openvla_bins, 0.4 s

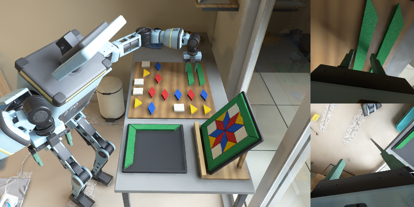R -360 174 909, 0 74 67, 67 -50 55, 110. L 231 -223 1657, -1 75 67, 100 1 0, 49. Base. Camera 988, 0 -74 -67

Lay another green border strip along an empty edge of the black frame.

128 128 128 128 128 128 255 127 135 135 128 128 128 113 128 128 128
